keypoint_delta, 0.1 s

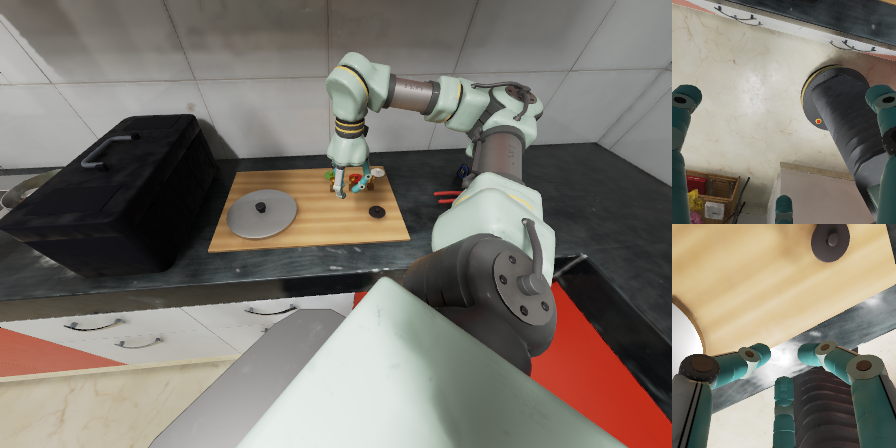R 28 371 455, -1 100 0, 56 0 -83, 28, tips 0 -22 147, 19 11 146, -19 11 147. L -497 110 110, 0 100 0, 67 0 74, 142, tips 0 82 147, 71 -41 147, -71 -41 147. Base. Head -48 48. Camera 545, 0 75 67, 100 0 0

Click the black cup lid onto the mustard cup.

R559534538499499505505499498t500500500i500500500m500500500 L500500500 B500500500
